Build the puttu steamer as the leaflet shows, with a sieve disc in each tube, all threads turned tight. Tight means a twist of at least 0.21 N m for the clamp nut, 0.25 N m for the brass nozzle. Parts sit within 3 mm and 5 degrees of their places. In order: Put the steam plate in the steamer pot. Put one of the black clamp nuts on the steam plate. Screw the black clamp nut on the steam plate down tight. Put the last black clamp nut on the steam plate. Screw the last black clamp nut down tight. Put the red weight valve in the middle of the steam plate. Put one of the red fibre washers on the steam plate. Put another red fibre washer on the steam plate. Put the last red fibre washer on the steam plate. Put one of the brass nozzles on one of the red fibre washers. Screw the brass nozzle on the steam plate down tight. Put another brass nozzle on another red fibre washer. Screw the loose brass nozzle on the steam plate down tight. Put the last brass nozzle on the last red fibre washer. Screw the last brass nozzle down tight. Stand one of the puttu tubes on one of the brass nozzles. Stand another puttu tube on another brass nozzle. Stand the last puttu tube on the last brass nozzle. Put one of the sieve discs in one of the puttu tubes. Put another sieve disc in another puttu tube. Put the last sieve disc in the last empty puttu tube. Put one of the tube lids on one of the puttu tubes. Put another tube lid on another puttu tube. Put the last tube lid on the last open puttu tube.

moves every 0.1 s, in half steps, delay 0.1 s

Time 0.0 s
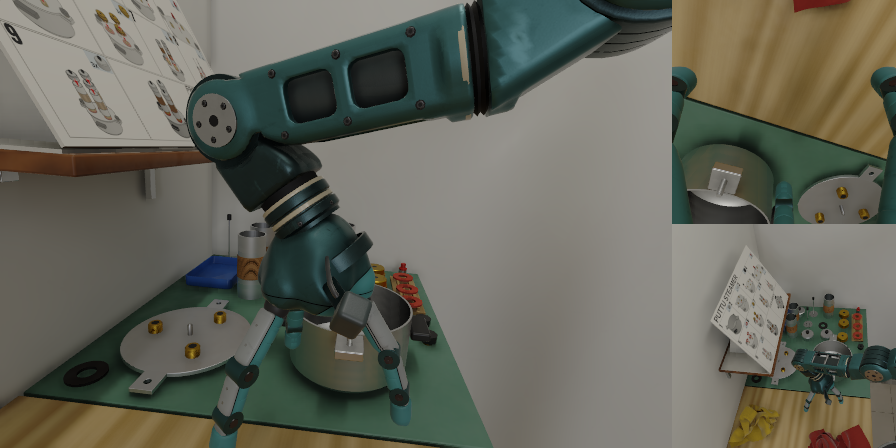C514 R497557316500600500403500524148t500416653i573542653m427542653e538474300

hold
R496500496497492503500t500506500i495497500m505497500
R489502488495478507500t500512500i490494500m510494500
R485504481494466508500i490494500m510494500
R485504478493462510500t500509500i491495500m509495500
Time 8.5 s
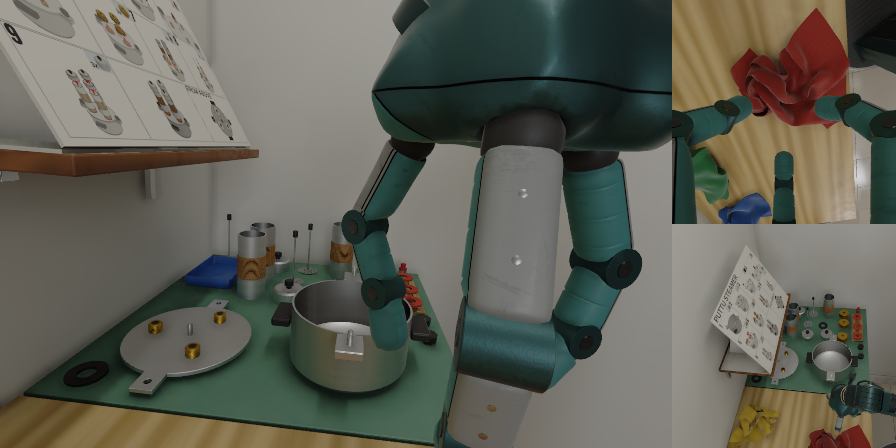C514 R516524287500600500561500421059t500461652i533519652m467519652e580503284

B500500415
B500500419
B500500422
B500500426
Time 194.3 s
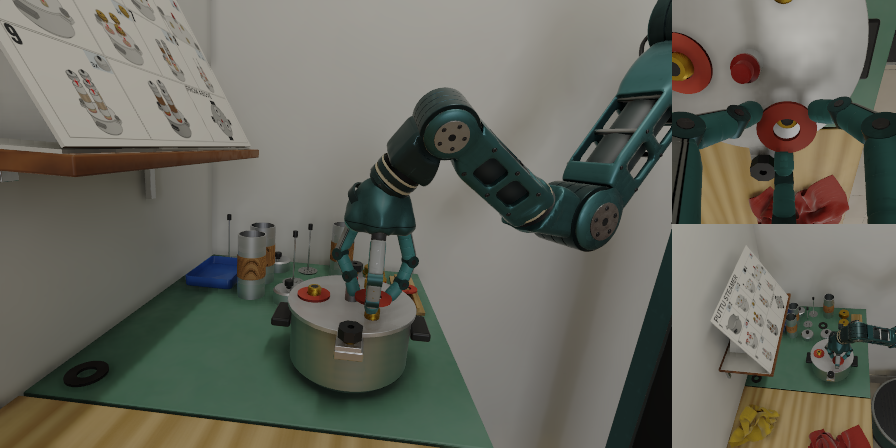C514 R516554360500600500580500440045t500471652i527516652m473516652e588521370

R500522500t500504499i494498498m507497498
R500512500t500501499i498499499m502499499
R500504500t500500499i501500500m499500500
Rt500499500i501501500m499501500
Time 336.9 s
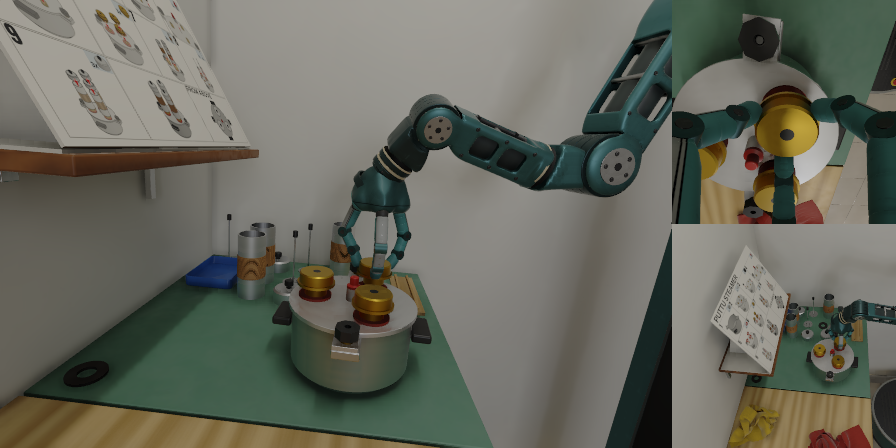C514 R520550385500600500582500443048t500470652i529517652m471517652e598502381

R500502500500538500500i486496496m515496496
R500502500500538500500i486496496m515497496
R500502500500538498500i486496496m514497496
R500502500500540498500i486496496m514497496
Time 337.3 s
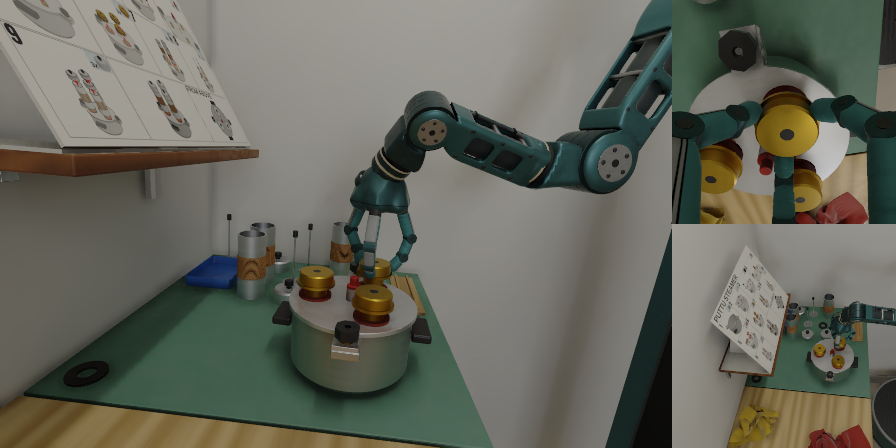C514 R520550385500600500564500423048t500471652i529517652m471517652e595501380

R500502500502540500500i486496496m514497496
R500502500502540500500t500506498i486496496m514497496
R500502498500538500500i486496496m514497496
R500502498500538500500i486496496m514497496
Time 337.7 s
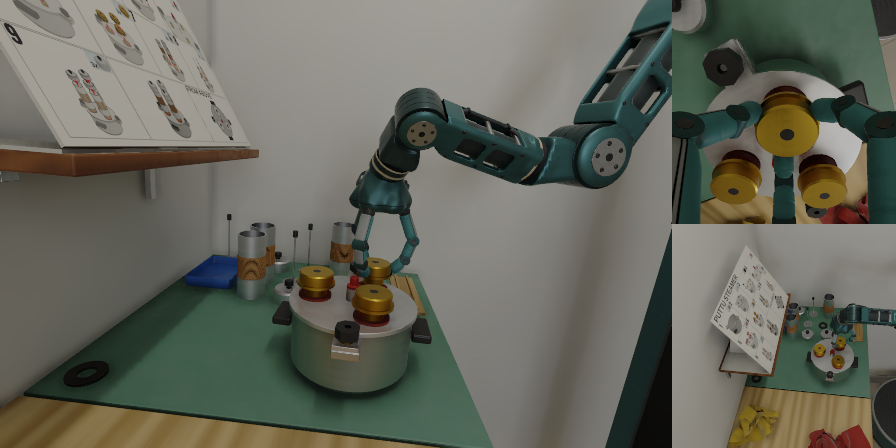C514 R520550385501600500540500408048t500470652i529517652m471517652e591499379

R500502500500538500500i486496496m514497496
R500502500500538498500i486496496m514497496
R500502498500540498500i486496496m514497496
R500502498500540500500i486496496m514497496
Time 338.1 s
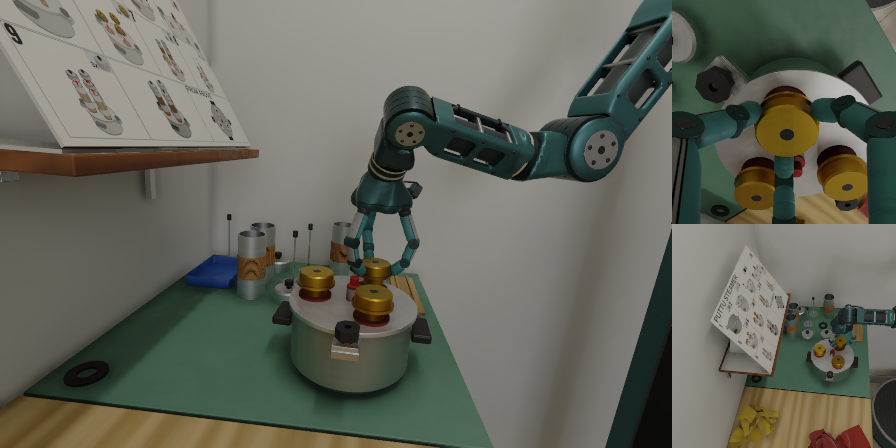C514 R520550385501600500514500401048t500470652i529517652m471517652e586496378

R500502498500538500500i486496495m514497496
R500502500500538500500i485495495m514497496
R500502498500538500500i486496496m514497496
R500502498500538500500i486496496m514497496
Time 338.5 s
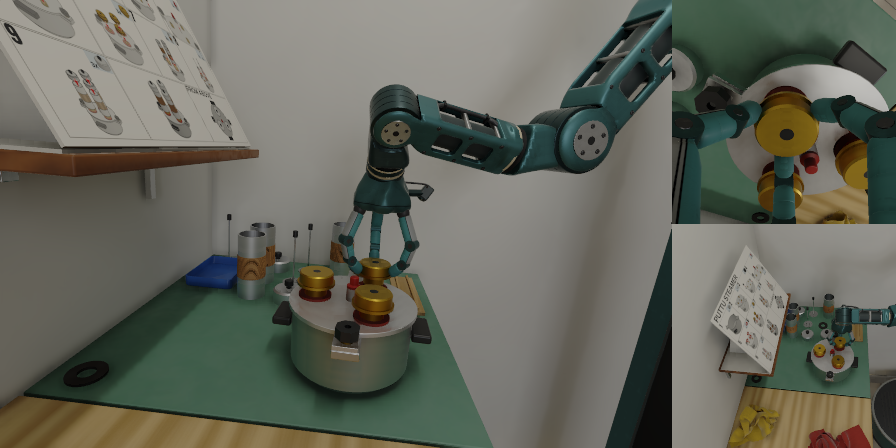C514 R520550385500600500487500401048t500470652i529517652m471517652e582494377

R500502498500526498500i486496496m514497496
R498502498498512498500i486496496m514497496
Ri486496496m514497496
Ri486496496m514497496
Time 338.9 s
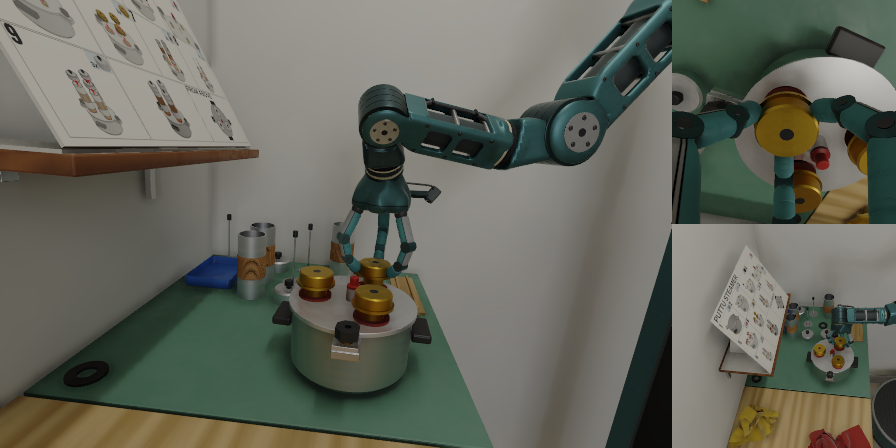C514 R520550385501600499471499404048t500470652i529517652m471517652e580492378

Rt500506498i488496496m512497497
Rt500502499i495498499m505499499
Rt500499500i501500500m499500500
Rt500499500
Rt500498500i501501500m498501500
R500502500t500498500i502501500m498501500
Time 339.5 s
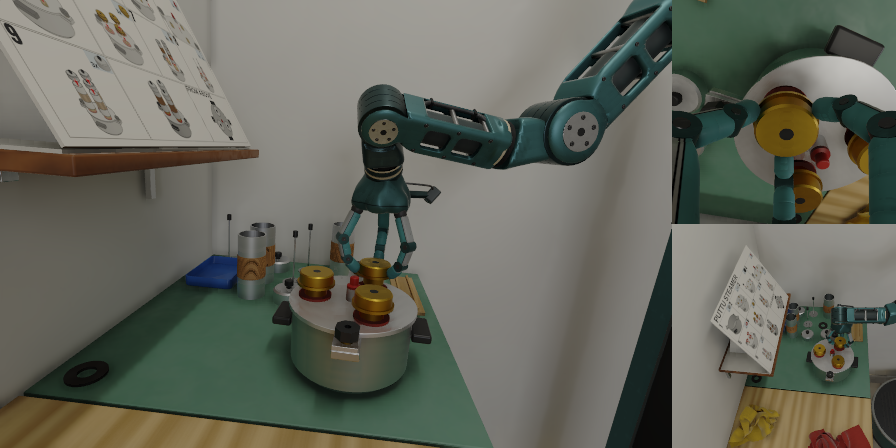C514 R520550385501600499471499404052t500468652i531518652m470518652e580492378

Rt500495500i504502500m496502500
Rt500492500i505503500m496502500
Rt500494500i503502500
hold
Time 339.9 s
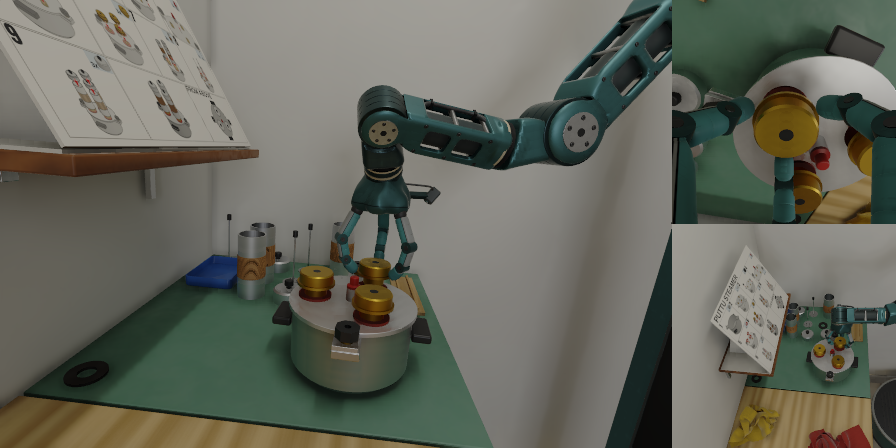C514 R520550385501600499472499404063t500461652i535520652m466520652e580492378

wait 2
R499496496502500502500
R499494494
R499494496
hold
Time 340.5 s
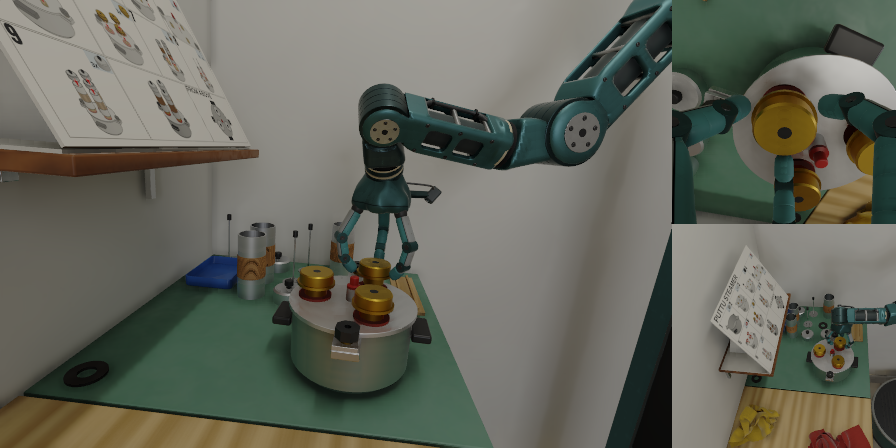C514 R520550385500600500472500404064t500460652i535520652m465520652e580492377

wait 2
Rt500501500i499499500m501499500
Rt500504499i494497499m506497499
Rt500501500i499499500m501500500
R500502500500492500500t500504499i495497499m505497499
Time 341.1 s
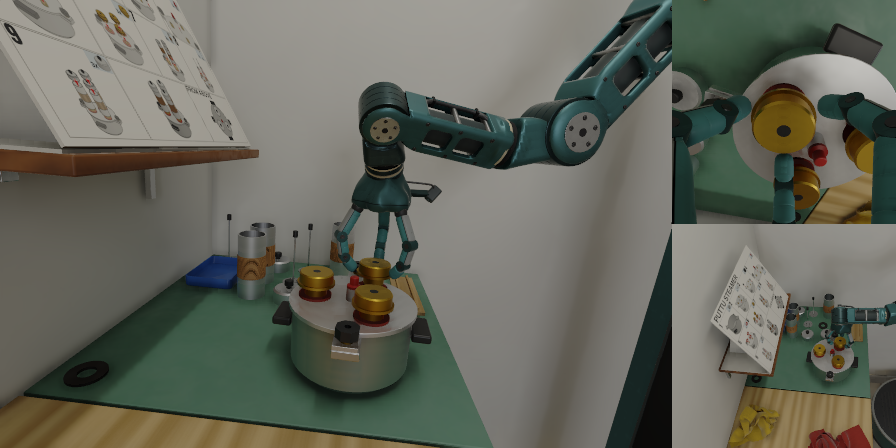C514 R520549385500600500472500404059t500462652i533519652m468519652e580492377

R500502500500456500500t500499501i501501501m499501501
R500500500500418500500
R502500500500396500500
R502500500500392500500
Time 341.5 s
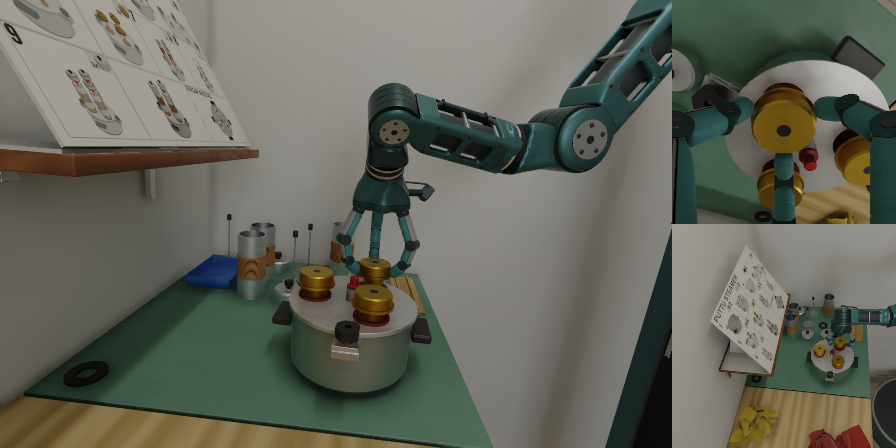C514 R520549384500600500510500400059t500462652i533519652m468519652e588497378

R502500502500390502500
R502500502500392502500t500503500i497498500m502499500
R502500502500392500500t500505500i495497500m504498500
R500500500500398500500t500505500
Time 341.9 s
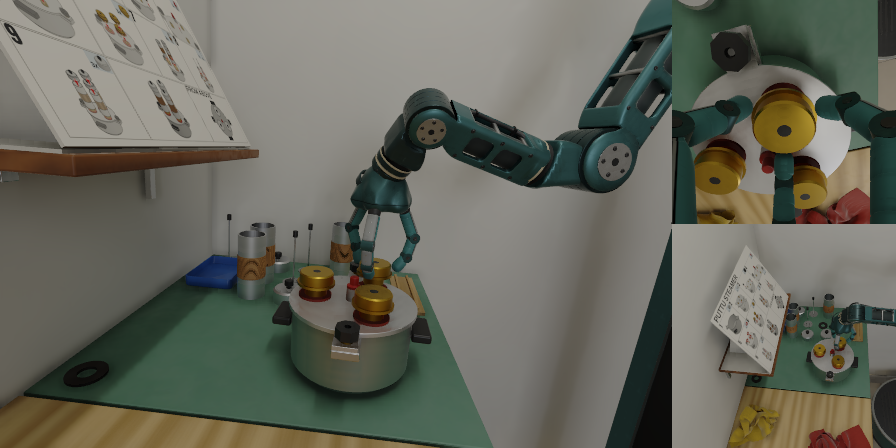C514 R520549384500600500577500436057t500463653i532518653m468519652e599503381

R498500502498434502500t500505500i495497500m504498500
R500502502498472502500t500501500i498499500m501499500
R500502500500496500500t500504499i493496498m505497499
R500502498500508500500t500508497i489494496m511494496
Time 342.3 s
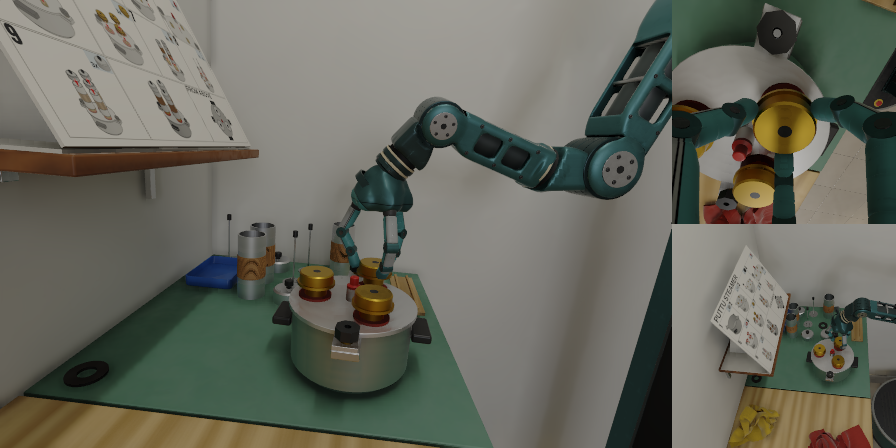C514 R520549385500600500596500470051t500466653i529517653m470517653e602504383

R500502500500544500500t500510496i487492494m513493495
R500500500500582500500t500509497i487493495
R500500500500606500500
R500500498500610500500
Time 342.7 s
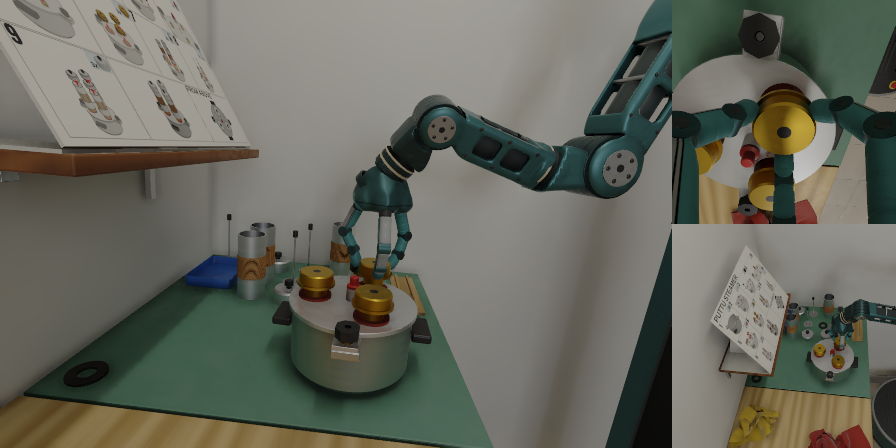C514 R520550385500600500577500437048t500468652i528516652m472516652e597502380

R500500498500610500500
R500500498500610498500
R500498498500610498500
R500498498502602498500t500507498i491495497m508495497
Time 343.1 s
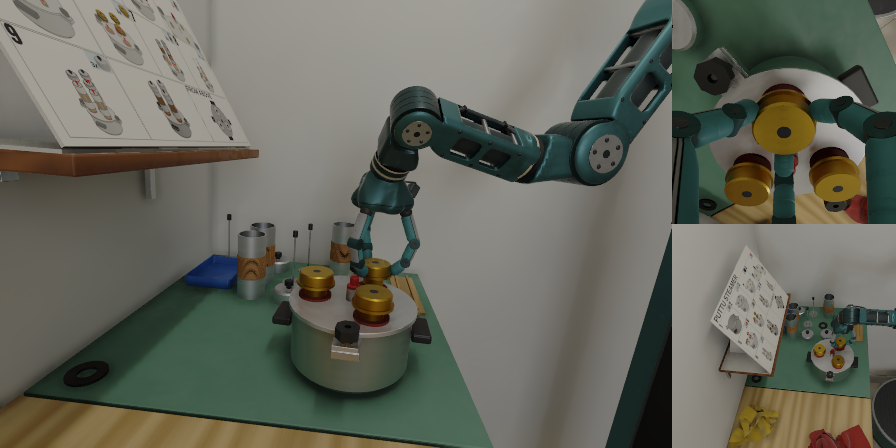C514 R520550385499600499510500401048t500468652i528516652m472516652e586496377

R500498500502566498500t500502499i497498499m503498499
R500498500500528500500t500499500i501500500m499500500
Rt500499500m499501500
R500498500498492500500t500498500i501501500m498501500
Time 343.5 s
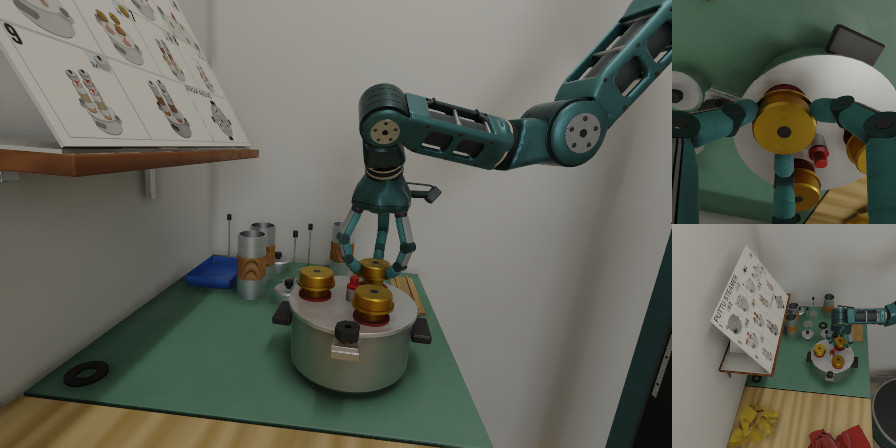C514 R520550385500600501471500404051t500466652i529517652m471517652e581493377

R500500498500454498500t500498500i502501500m498501500
R500502498500416500500t500497500i503502500m498501500
R502502500500396500500
R502500502500392500500
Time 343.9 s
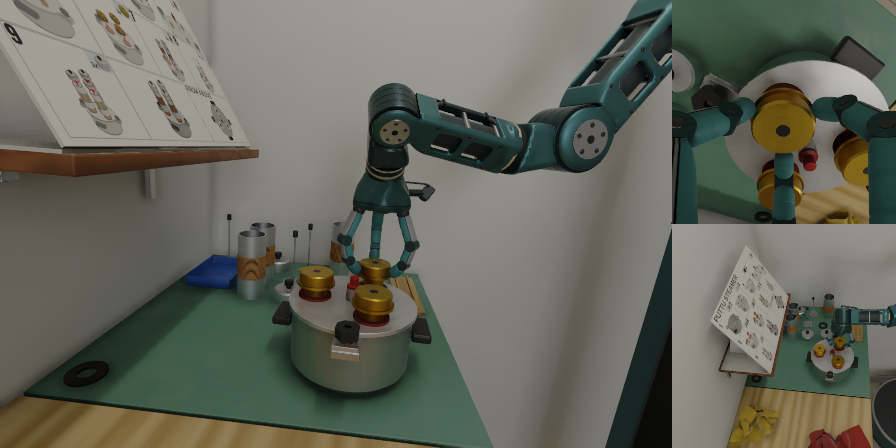C514 R520550384500600500510500400056t500463652i532518652m469518652e588497378

R500498502500390500500m499501500
R500500502500390502500t500502500i498499500m502499500
R500500502500392502500t500504500i496498500m504498500
R502502500500400500500t500504500
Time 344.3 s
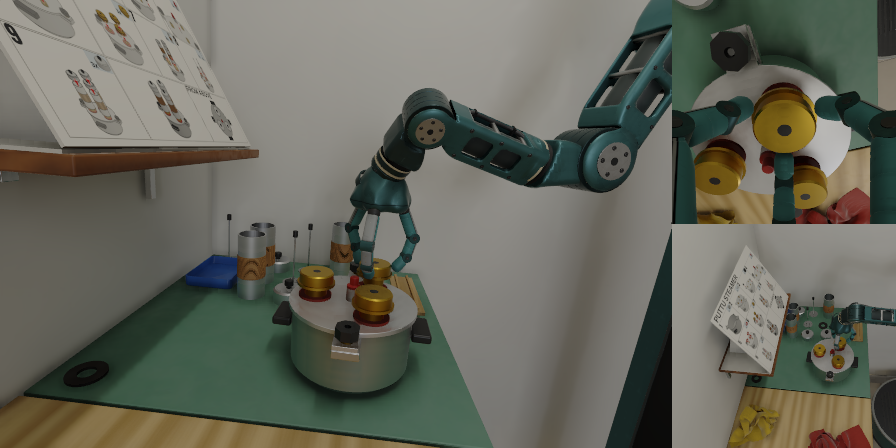C514 R520550384500600500577500436056t500463652i532518652m469518652e599503381

R500500500500434500500t500504500i496498500m504498500
R500500502498472502500t500501500i499499500m501500500
Rt500504499i494497498m505497498
R500502500500508500500t500507497i489494496m510494496
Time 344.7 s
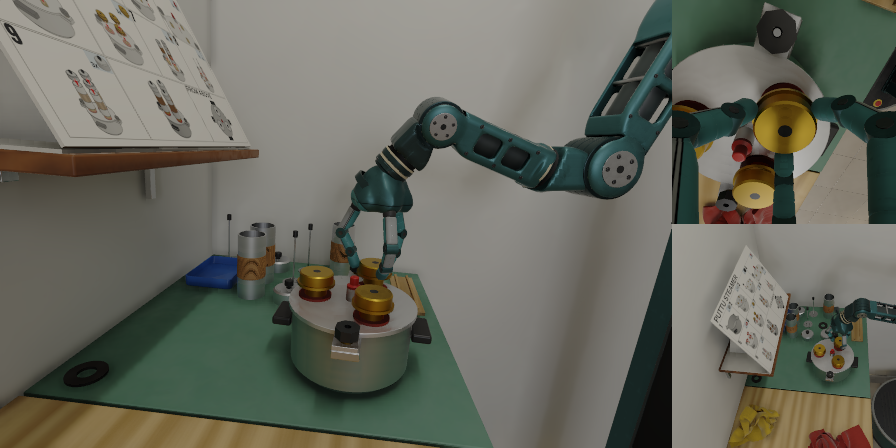C514 R520550385500600500595500470051t500467652i530517653m471517652e602504383

R500502500500544498500t500509497i487493495m513493495
R500500500500582498500i488493496
R500500500500604500500
R500500500502610500500
